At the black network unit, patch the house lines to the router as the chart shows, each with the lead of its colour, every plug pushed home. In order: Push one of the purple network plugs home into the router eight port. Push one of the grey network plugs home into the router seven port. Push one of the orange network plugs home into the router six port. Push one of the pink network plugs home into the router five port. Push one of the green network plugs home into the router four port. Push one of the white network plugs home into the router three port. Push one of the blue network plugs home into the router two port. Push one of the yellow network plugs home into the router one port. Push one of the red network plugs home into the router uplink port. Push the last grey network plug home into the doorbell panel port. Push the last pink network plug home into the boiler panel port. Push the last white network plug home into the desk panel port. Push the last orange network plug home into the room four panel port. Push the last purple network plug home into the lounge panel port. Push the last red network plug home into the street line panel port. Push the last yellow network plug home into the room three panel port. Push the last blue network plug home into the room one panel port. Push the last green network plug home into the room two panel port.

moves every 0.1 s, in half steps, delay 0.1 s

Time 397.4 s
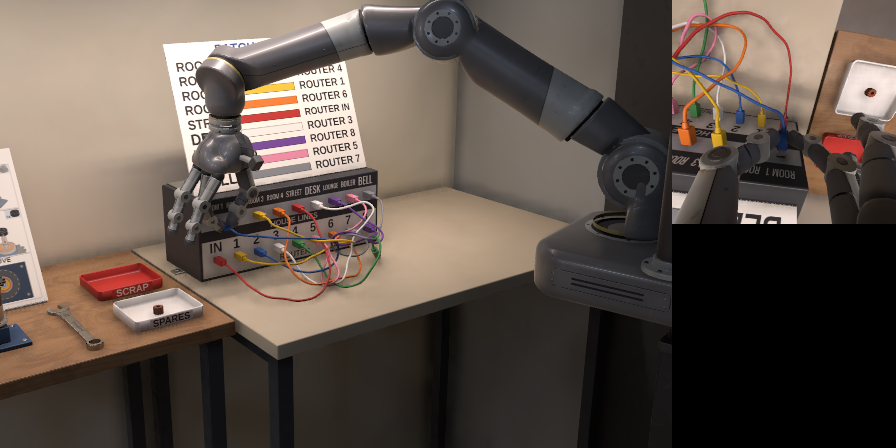C518 R447620640495599509425502434008t500482675i530596676m500514677r470595676e545531616

R496500505
R496500505
R496500507501498503500
R495500509503496503500
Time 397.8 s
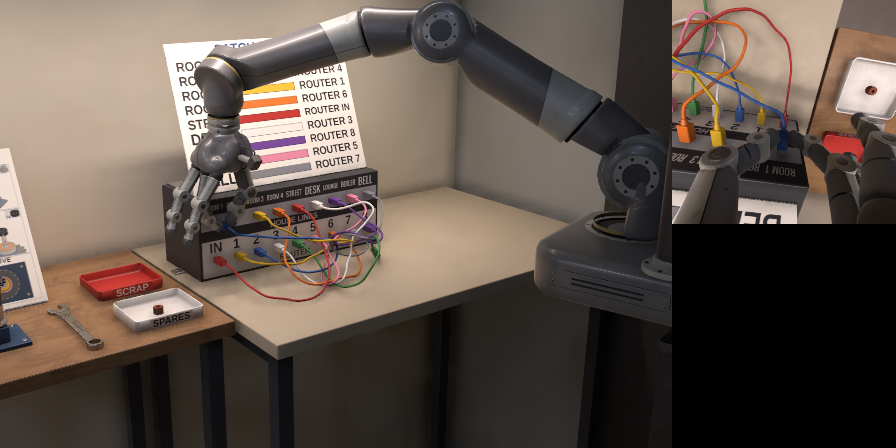C518 R446620641495599509425502434008t500482675i530596676m500514677r470595676e545532617

R494500511505494504500
R494502511
hold
hold
